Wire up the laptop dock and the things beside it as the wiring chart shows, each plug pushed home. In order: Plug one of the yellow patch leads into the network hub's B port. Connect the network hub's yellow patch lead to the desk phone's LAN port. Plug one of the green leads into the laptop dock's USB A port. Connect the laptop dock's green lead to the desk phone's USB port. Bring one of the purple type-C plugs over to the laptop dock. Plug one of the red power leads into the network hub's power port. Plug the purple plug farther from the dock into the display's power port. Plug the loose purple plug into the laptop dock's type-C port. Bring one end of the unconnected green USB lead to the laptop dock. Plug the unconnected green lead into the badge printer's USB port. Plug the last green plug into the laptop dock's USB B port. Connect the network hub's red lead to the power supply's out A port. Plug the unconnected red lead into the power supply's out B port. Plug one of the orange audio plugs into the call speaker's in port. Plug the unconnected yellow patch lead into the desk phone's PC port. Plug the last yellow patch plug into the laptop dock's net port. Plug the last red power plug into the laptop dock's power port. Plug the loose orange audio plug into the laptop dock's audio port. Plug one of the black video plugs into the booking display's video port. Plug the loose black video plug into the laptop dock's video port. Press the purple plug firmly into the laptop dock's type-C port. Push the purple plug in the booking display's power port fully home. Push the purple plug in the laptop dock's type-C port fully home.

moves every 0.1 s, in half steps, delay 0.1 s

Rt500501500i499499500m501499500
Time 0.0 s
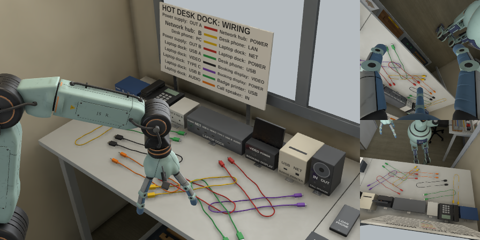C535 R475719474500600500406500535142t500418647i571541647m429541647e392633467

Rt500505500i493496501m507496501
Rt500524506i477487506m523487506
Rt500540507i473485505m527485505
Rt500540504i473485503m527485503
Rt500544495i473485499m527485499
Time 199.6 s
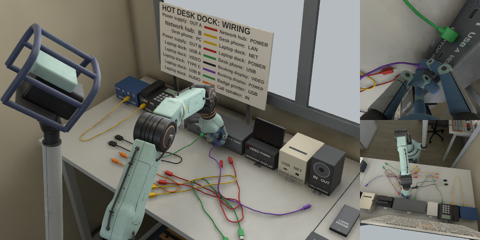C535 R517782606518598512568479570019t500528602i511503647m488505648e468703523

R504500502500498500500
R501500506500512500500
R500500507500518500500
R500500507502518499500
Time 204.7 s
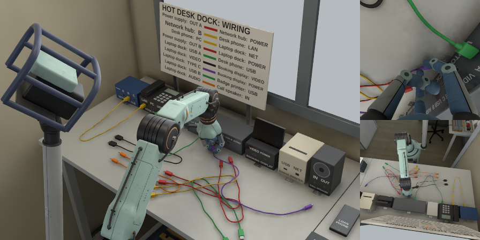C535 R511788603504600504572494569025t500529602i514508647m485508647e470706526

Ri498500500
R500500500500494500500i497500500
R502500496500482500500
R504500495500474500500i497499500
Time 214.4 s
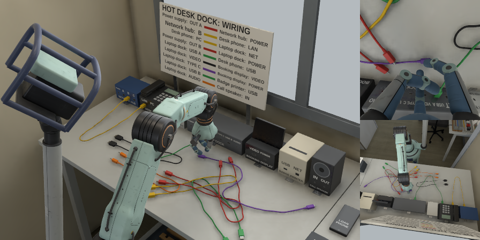C535 R505783596497600504443495582026t500529602i515508647m485508647e467699519

R490494515500462500500
R492496514500480500500
R495498507500492500500
hold
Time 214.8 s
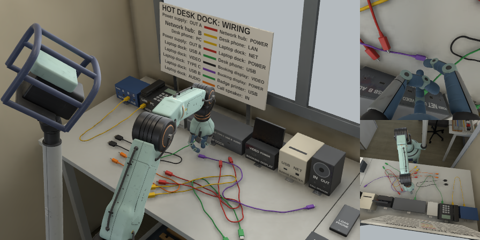C535 R503782599496600503424495565026t500528602i515508647m485508647e467701521

hold
Ri501501500m499501500
hold
Ri501501500
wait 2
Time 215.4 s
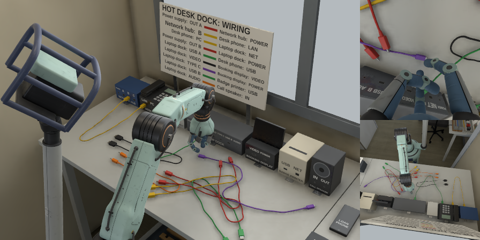C535 R503782599496600503424495565028t500529602i516509647m484509647e467701522

hold
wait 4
R499498498500492500500
R497498495500482500500
R496500493500474500500
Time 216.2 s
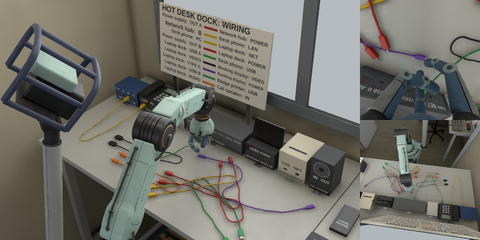C535 R503782599496600503423495563028t500528602i516509647m484509647e467701521

R496500493501468502500
R497500495501474502500
R499500494500484500500
R498500497500492500500
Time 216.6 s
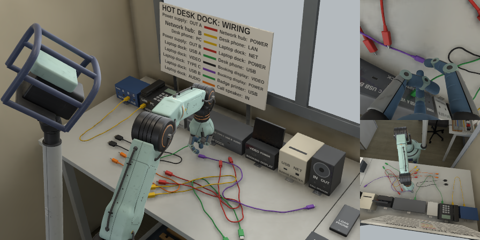C535 R502782597495600503412494546028t500529602i516509647m484509647e467700520

hold
hold
hold
R503504498
R506506499
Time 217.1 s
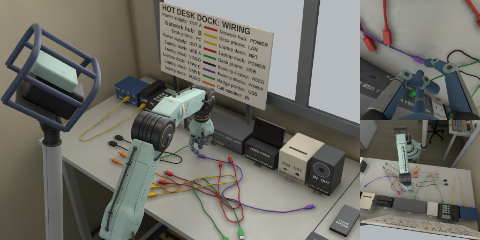C535 R502782597495600503410494543028t500529602i516509647m484509647e467700520

R506508499499498498500
R505508497
R505508497
R507506496
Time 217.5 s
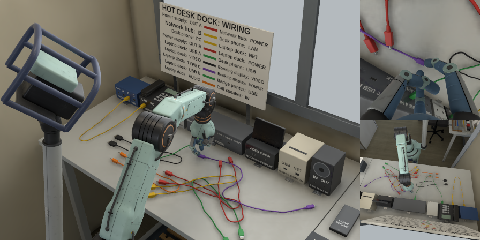C535 R503784596495600502409495542028t500528602i516509647m484509647e467700520

R507508496500498500500
R505508497
R505508497
R507508496
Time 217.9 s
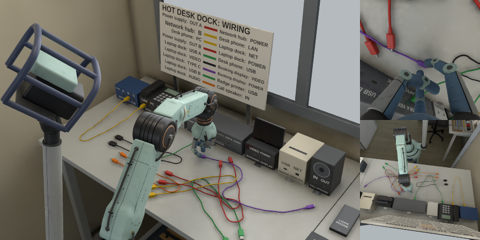C535 R504785596495600502409495541028t500529602i516509647m484509647e468700520

R503508498
R502510499
R500510500
R501510502
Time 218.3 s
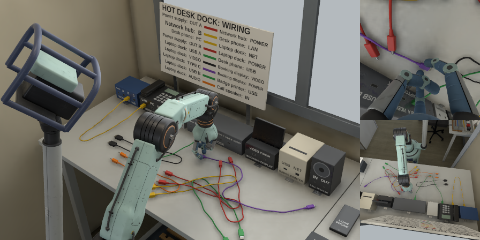C535 R505787595495600502409495541028t500528602i516509647m484509647e468701521

R501510502
R500512500500498500500
R500512500
R500500500500500500500m499501500
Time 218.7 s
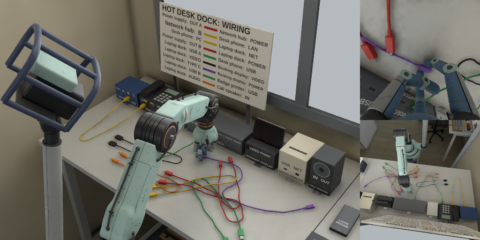C535 R505789595496600502409495541028t500529602i516509646m484509646e469701521

Ri501501501m499501501
hold
hold
hold
hold
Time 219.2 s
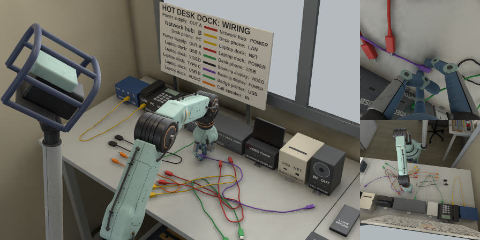C535 R505789595496600502409495541028t500529602i517510647m483510647e469701521

R500500500m500500499
Rm501500499
Ri500500501
hold
Ri500499500m500500501
R500500500
hold
Ri499499499m501499500
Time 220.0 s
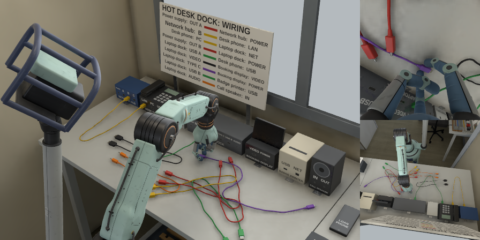C535 R505789595495600502409495541028t500529602i516509647m484510647e468701521

Ri499500500
Ri499500500
hold
hold
hold
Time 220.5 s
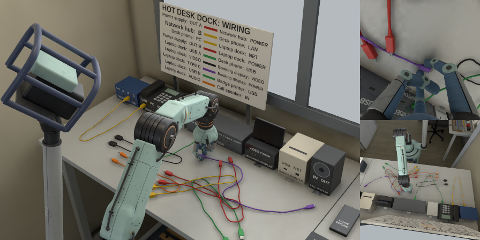C535 R505789595496600502409495541027t500528602i515509647m484509647e468701521

hold
hold
hold
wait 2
Ri496498500m503498500
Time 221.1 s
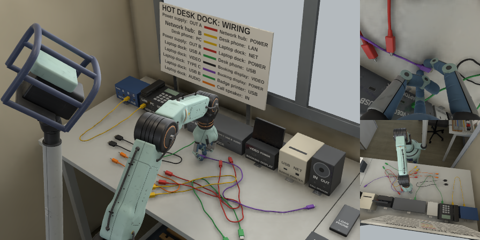C535 R505789595496600502409495541026t500528602i515509647m485509647e468701521

Ri492495500m509495500
hold
Ri491495499m510495499
Ri486494496m515493495
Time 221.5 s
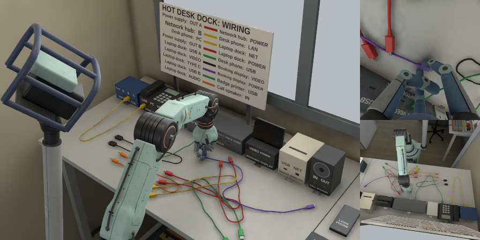C535 R505788595496600502409495541021t500529602i513505648m488506649e468701521

Ri481494493m517492493
Ri478494490
Ri474496486m517495493
Ri474499486
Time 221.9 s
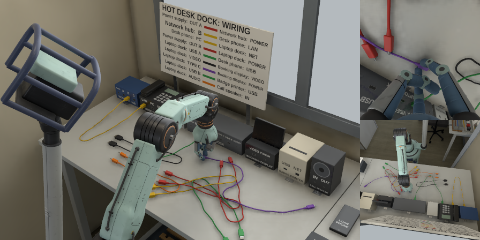C535 R505788595495600502409495541019t500528602i511502649m488502650e468701521

hold
hold
hold
R500504500
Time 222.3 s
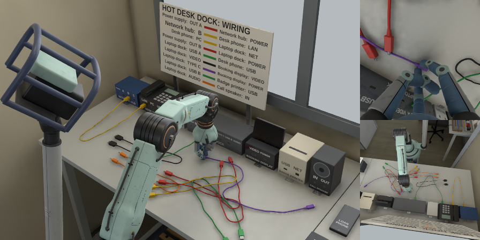C535 R505788595495600502409495541018t500528602i509503648m486502650e468701521

R500500500
R500498500
R500496500
R500496500
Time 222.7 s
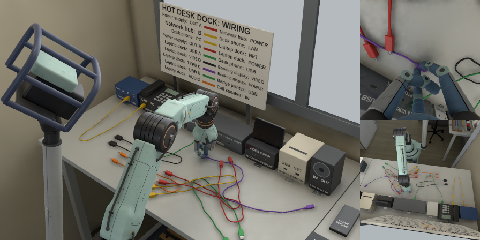C535 R505787595495600502409495541018t500529602i505505647m484501651e468701521

R500498500
hold
hold
hold
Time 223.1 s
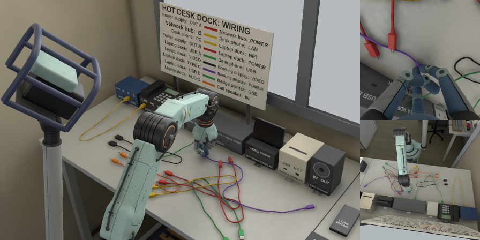C535 R505787595496600502409495541018t500528602i499507645m485498650e468701521

hold
R500504500
R500506500
hold
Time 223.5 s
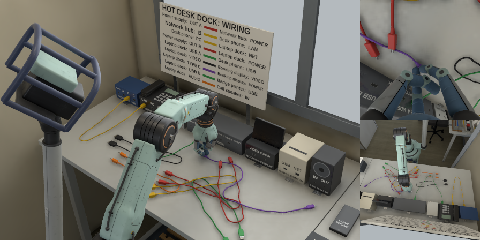C535 R505787595496600502409495541018t500529602i499508644m485498650e468701521

R500506500
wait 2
Ri514507502m494505500
Ri512505500m491508500
Ri512504500m490509500
Ri513507502m491507501
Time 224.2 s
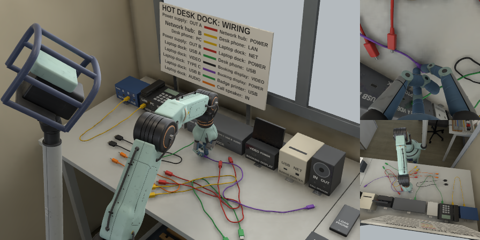C535 R505787595496600502409495541022t500528602i505511644m483501649e468701521

Ri508503503m500503500
Ri506499502m504502498
Rm506502497
Ri501497500m504502498
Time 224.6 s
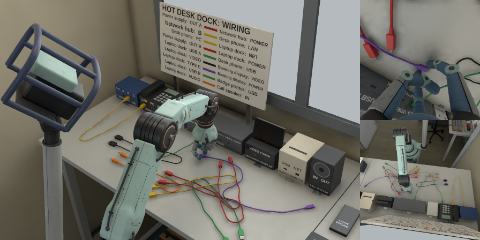C535 R505788595495600502409495541033t500529602i517514647m478508649e468701521

Ri500498500
Rm500501499
Ri500499500
hold
Rm500501500
R505500504500494500500
